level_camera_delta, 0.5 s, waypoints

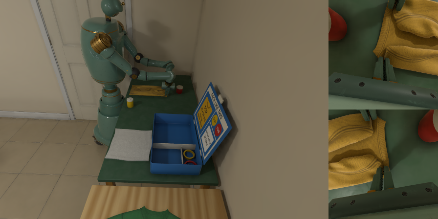R 67 820 1347, -7 97 21, 100 7 0, 6. L 67 821 1476, -7 98 -21, -100 -7 3, 4. Base. Camera 1597, 3 59 80, 100 -5 0

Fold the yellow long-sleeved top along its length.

R495503499500500501494 L497504500500500501502 B500500500
